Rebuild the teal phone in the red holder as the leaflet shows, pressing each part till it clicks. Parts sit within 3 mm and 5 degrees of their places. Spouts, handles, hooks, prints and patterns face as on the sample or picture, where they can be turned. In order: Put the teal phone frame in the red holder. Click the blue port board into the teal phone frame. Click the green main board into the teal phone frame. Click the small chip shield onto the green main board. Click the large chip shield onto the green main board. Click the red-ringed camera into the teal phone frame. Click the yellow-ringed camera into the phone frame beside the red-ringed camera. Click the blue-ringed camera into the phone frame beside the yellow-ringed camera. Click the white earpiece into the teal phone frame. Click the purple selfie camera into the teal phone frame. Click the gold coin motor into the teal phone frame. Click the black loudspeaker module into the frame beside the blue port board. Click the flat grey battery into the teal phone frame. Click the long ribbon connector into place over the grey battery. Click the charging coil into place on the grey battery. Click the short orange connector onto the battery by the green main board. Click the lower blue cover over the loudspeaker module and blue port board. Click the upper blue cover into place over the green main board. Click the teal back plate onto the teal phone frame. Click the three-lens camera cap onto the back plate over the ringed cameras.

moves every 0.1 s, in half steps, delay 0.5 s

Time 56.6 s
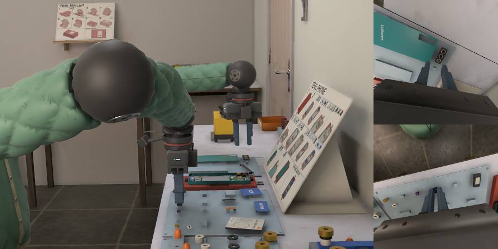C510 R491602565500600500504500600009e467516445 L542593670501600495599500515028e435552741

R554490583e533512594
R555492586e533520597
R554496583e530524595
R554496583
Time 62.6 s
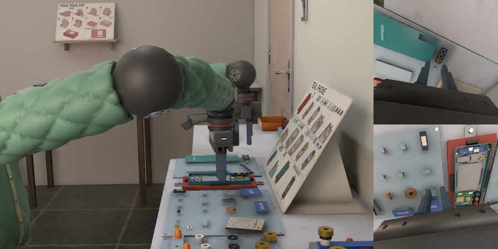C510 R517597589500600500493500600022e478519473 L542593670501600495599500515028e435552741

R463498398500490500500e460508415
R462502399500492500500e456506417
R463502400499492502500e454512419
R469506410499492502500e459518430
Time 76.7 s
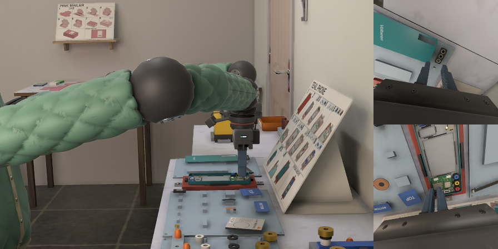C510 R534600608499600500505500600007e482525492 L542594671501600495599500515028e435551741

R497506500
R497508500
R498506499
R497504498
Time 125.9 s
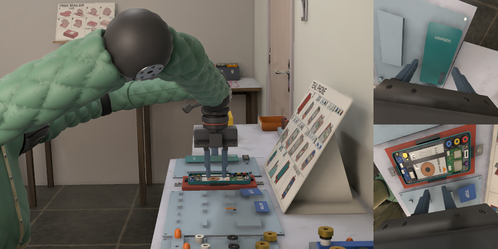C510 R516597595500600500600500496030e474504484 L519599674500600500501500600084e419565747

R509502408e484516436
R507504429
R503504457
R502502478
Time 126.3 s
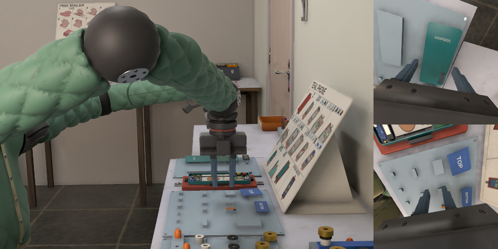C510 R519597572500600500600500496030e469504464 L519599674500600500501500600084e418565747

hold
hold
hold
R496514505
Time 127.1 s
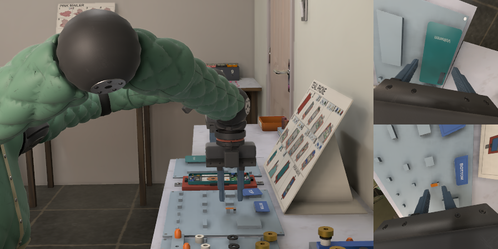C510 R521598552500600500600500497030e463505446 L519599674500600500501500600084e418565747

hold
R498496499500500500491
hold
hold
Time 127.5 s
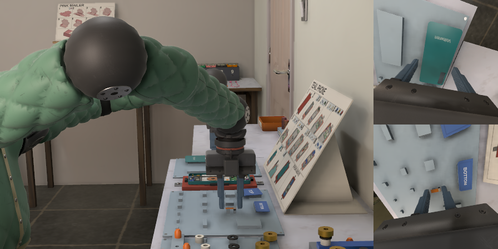C510 R521604554500600500600500497030e465508447 L519599674500600500501500600084e418565747

hold
hold
hold
R496488499
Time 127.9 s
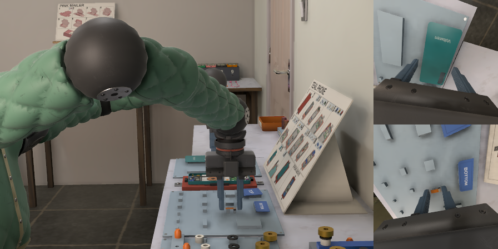C510 R521604554500600500600500497026e465508447 L519599674500600500501500600084e418565747

R498480503
R501476528e513494535
R502476560
R503480584
R505486598
R505492601e533510597
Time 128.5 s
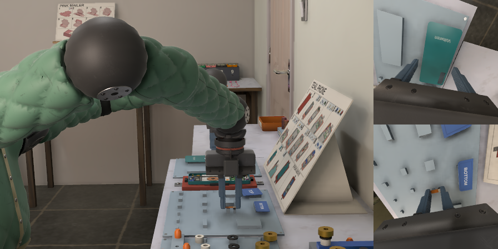C510 R521603554500600500600500497023e465508448 L519599674500600500501500600084e418565747

R505494601501502498500e530510602
R504496599
R502498598
R503502594
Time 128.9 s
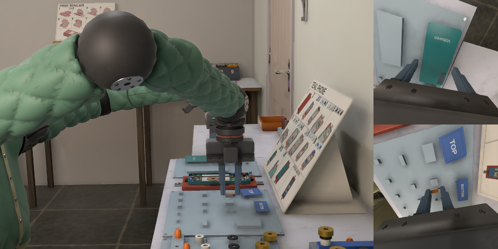C510 R522599569500600500600500497023e468506457 L519599674500600500501500600084e418565747

R505506585
R503508561
R500506536e509516550
R499502514501502498500e505510532
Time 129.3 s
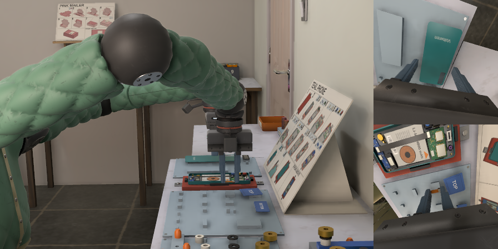C510 R524598591500600500600500496023e473506477 L519599674500600500501500600084e419565747

hold
hold
hold
R498502499
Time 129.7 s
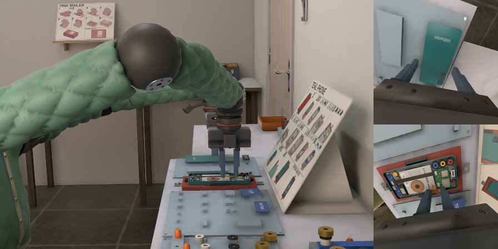C510 R525600607500600500600500496023e477510493 L519599674500600500501500600084e419565747

R498506499
R498506499
R498504499
R497502498
R497500498500500500503
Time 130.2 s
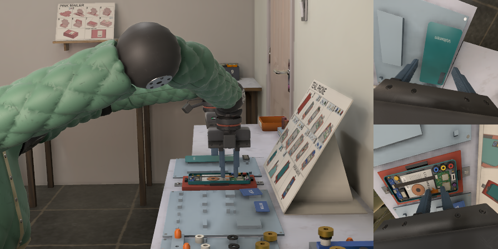C510 R525601609500600500600500495023e477510496 L519599674500600500501500600084e419565747

hold
hold
hold
hold
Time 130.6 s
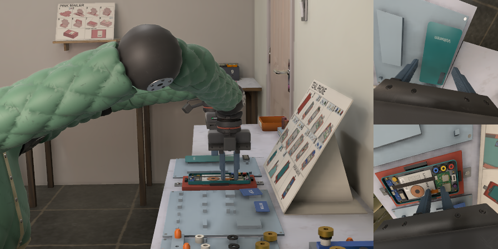C510 R525602609500600500600500495023e478511496 L519599674500600500501500600084e419565747

hold
R498498499500500500504
hold
R498498499500500500490
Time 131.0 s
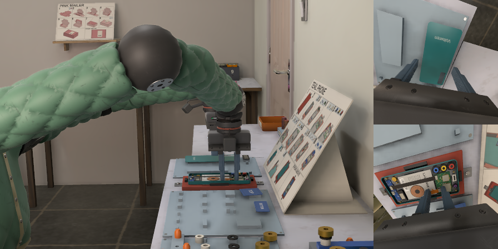C510 R525603609500600500600500495026e478511496 L519599674500600500501500600084e419565747

hold
hold
hold
R498496499
R498492499
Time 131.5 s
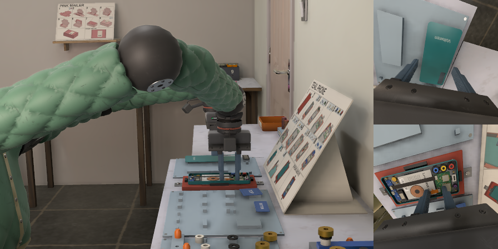C510 R525603609500600500600500495030e478511496 L519599674500600500501500600084e419565747

R498488499
R498488499
R497490498
hold
R498496499
hold
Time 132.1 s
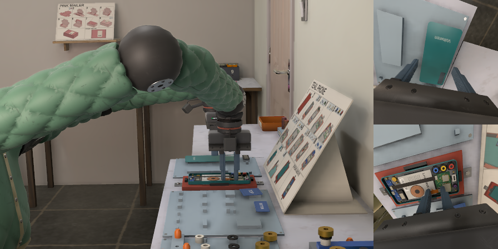C510 R525602609500600500600500495023e478511496 L519599674500600500501500600084e419565747

hold
R497500500
R497504500
R498506499
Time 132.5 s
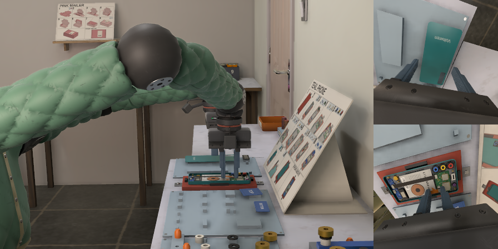C510 R525601608500600500600500495023e477511496 L519599674500600500501500600084e419565747

R498504499
hold
R498498499501500498504
hold
hold
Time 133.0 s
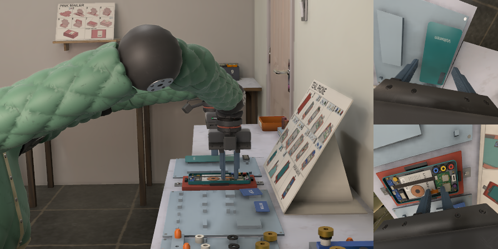C510 R525602609500600500600500495023e478511496 L519599674500600500501500600084e419565747

hold
hold
hold
R498498499500500500503
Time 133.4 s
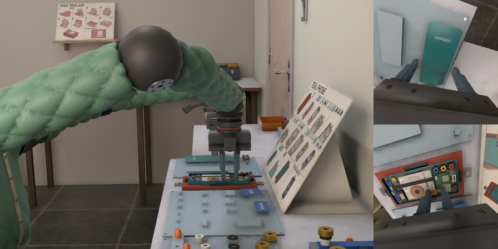C510 R525603609500600500600500495023e478511496 L519599674500600500501500600084e419565747

hold
R498498499500500500490
hold
hold
hold
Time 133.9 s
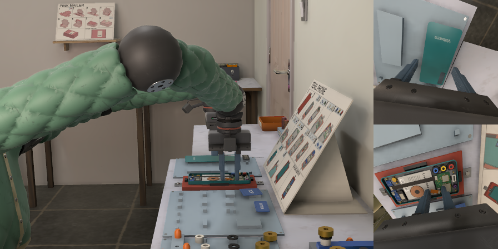C510 R525603609500600500600500495027e478512496 L519599674500600500501500600084e419565747

hold
hold
hold
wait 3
R498496499
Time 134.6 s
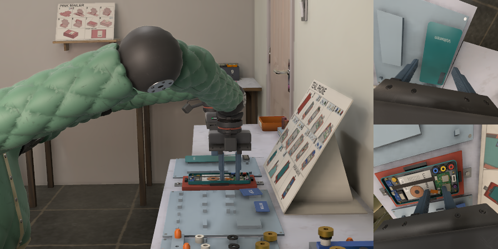C510 R526603609500600500600500495030e478512496 L519599674500600500501500600084e419565747

R498492499
R498490499
R497488498
R496490499
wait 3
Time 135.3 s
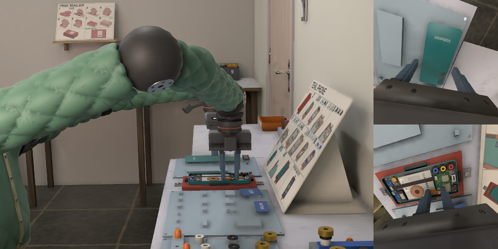C510 R526602609500600500600500495025e478512496 L519599674500600500501500600084e419565747

R498496499500492500500
R498498499500484500500
R498498499501476498500
R497498500501470498500
R497498500500468500500
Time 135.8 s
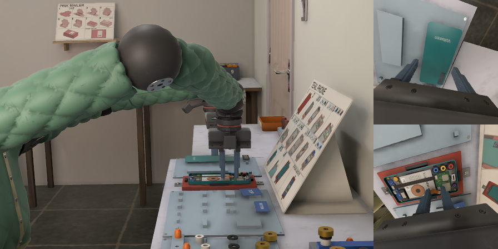C510 R525601609500600500600500495025e477511496 L519599674500600500501500600084e419565747

R497500500500470500500
R498498499498478499500
R497496498498486499500
R496496499500492500500
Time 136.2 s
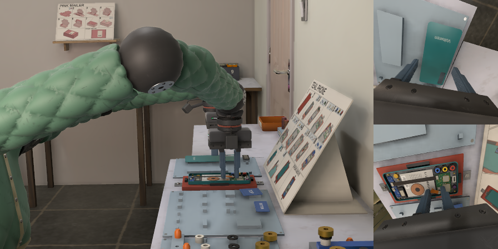C510 R526601609500600500600500506025e478512495 L519599674500600500501500600084e419565747

hold
R498500499
R498502499
hold
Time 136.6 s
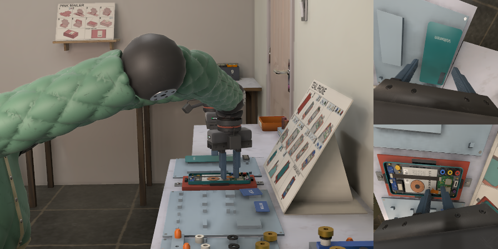C510 R526602609500600500596500527025e479515495 L519599674500600500501500600084e419565747

R497498500500500500510
hold
hold
hold
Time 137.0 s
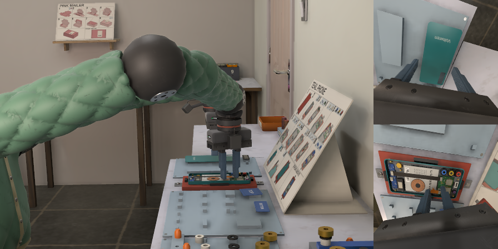C510 R525602609500600500595500531025e479516495 L519599674500600500501500600084e419565747

hold
R497496498500500500492
hold
hold
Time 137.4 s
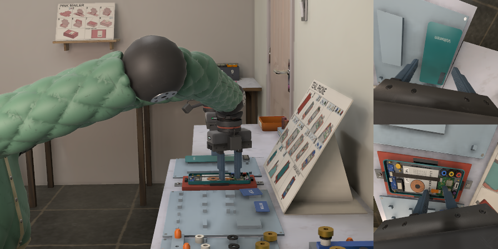C510 R525602609500600500595500531035e479516495 L519599674500600500501500600084e419565747

hold
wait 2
R498492499
R498490499501500498489
R498492499501494498500
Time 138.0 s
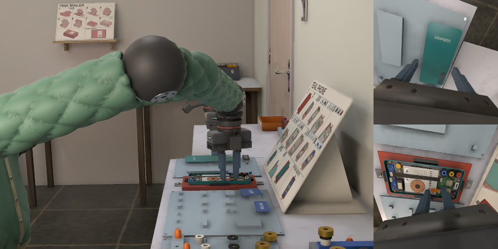C510 R525602609500600500595500531027e479516495 L519599674500600500501500600084e419565747

R500494497500484500500
R501496498500476500500e506516512
R501498498500470500500
R501498498500466500500
R501496498500466500500
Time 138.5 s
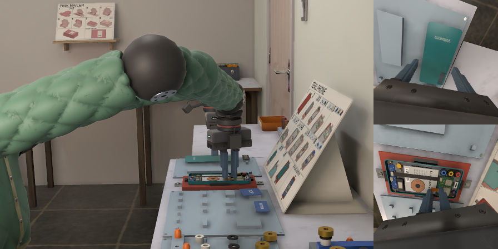C510 R525601609500600500595500531016e479515495 L519599674500600500501500600084e419565747

R501496498500464500500
R501496498500464500500
R501498498500466500500
R501498498500464500500
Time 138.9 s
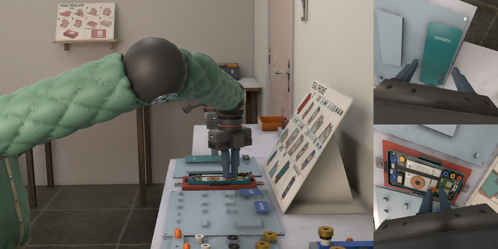C510 R526601609500600500587500549016e480517494 L519599674500600500501500600084e419565747

R501496498500464500500
R501496498501466498500
R501496498501466498500e506516512
R501496498500464500500
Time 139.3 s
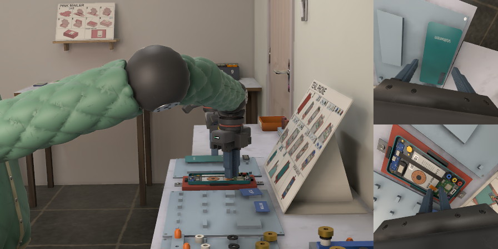C510 R527601609500600500571500571016e481520493 L519599674500600500501500600084e419565747

R501496498500464500500
R501498498500466500500
R501498498500468500500
R501496498500472500500
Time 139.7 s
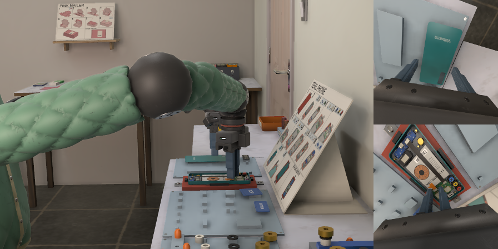C510 R528601609500600500549500587016e482523492 L519599674500600500501500600084e419565747

R501496498500478500500
R498496499500486500500
hold
hold
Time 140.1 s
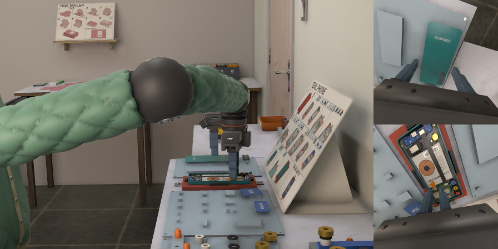C510 R529601609500600500524500597016e482525492 L519599674500600500501500600084e419565747

R498498499
hold
R498498499501498498484
hold
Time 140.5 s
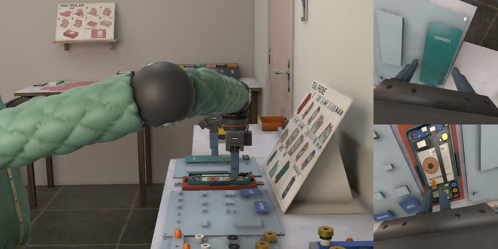C510 R529601609500600500510500600016e483527492 L519599674500600500501500600084e419565747

R497500498500500500500
hold
R497500500
R498500499
R498500499
hold
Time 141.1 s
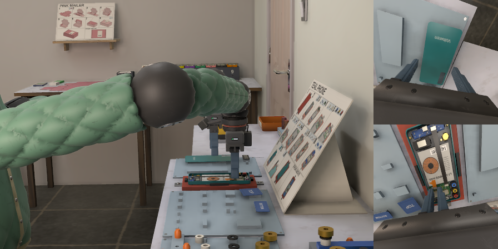C510 R529601609500600500509500600000e483527492 L519599674500600500501500600084e419565747

R498498499
R497498498
hold
hold
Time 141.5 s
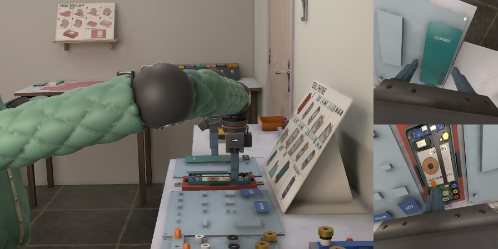C510 R529602609500600500509500600000e483528492 L519599674500600500501500600084e419565747

hold
hold
hold
R498498499
hold
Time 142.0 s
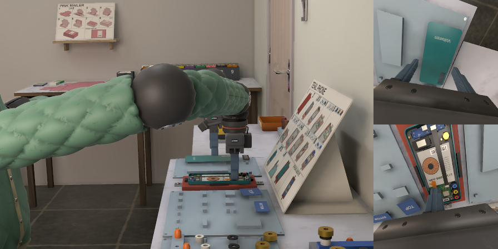C510 R529603609500600500509500600000e483528492 L519599674500600500501500600084e419565747

R497498500500496500500
R497498500500492500500
R498498499498490499500
R498498499498490499500
hold
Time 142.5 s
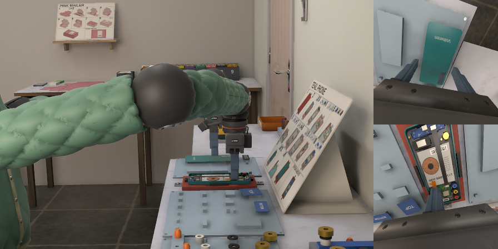C510 R529603609500600500509500600000e483528492 L519599674500600500501500600084e419565747

R497498498
hold
hold
hold
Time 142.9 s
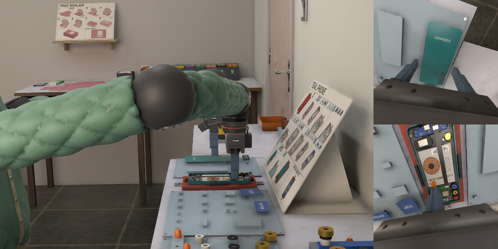C510 R529603609500600500505500600000e483528492 L519599674500600500501500600084e419565747

R498498496
hold
R498498496
R496498495500498500500
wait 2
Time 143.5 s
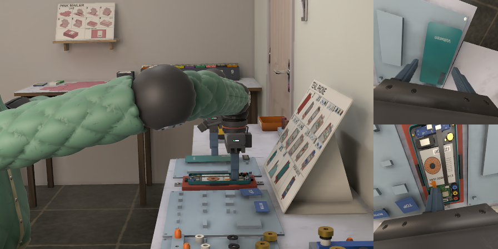C510 R529603609500600500502500600000e483528492 L519599674500600500501500600084e419565747

hold
R498500499
R500504497
R500512497
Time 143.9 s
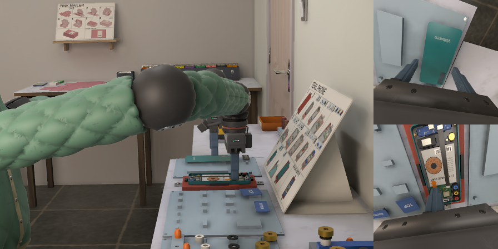C510 R529603609500600500501500600000e483528492 L519599674500600500501500600084e419565747

R500520497
hold
R498522499500500500500
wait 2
R500502497
R501486493501500498540e499494504
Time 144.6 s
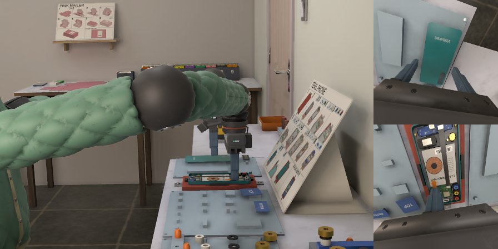C510 R529603609500600500501500600000e483529492 L519599674500600500501500600084e419565747

R503474470501500498540
R507466442500502497540
R513474421498502499540
R517482410500502500538
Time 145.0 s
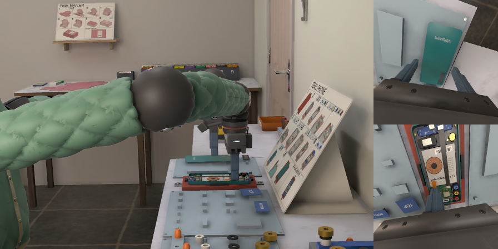C510 R529603609499600500501500600000e483529492 L519599674500600500501500600084e419565747

R521490405
R519496404500502500500e489506436
R519498404e488506437
R519498408500502500500e488512440
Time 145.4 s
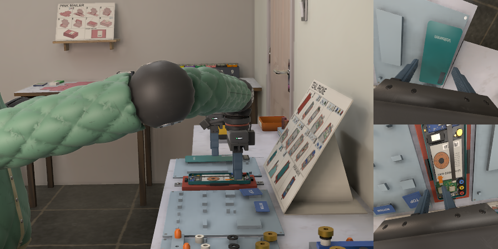C510 R530599602500600500502500600040e482526486 L519599674500600500501500600084e419565747

R518500412e489514446
R516504418500502500500e488514453
R510506442
R505506464
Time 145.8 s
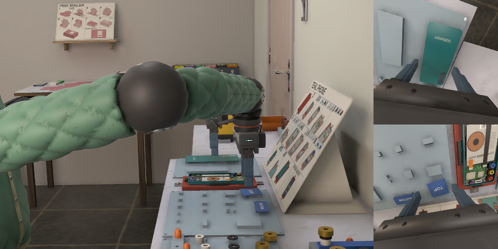C510 R535597582500600500503500600078e479525469 L519599674500600500501500600084e418565747

R502502484
hold
hold
hold
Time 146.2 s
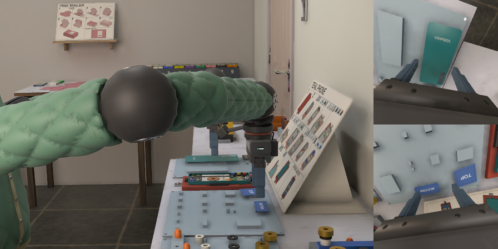C510 R539598563500600500504500600078e475526454 L519599674500600500501500600084e418565747

R491514498
R486528499
R491524498
R496512499
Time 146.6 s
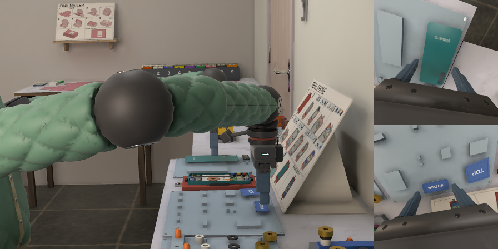C510 R540599558500600500505500600078e474527451 L519599674500600500501500600084e418565747

R497504500
hold
hold
R498496499500500500491
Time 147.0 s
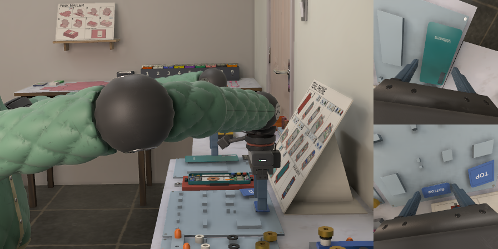C510 R538603558500600500505500600078e474528450 L519599674500600500501500600084e418565747

hold
hold
R497498498
hold
hold
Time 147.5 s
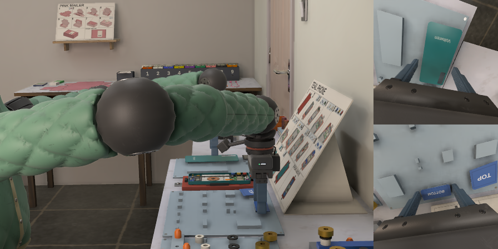C510 R538605558500600500505500600078e474529450 L519599674500600500501500600084e418565747

hold
R498490499
R495482504
R480476525
R466476547
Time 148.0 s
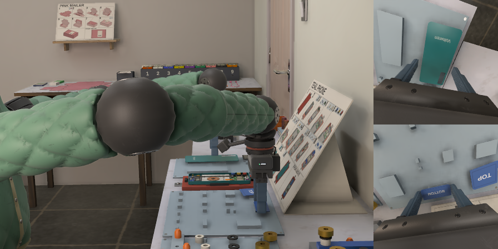C510 R538605558500600500505500600071e474529450 L519599674500600500501500600084e418565747

R473484535
R490494510
hold
R498496496500500500509
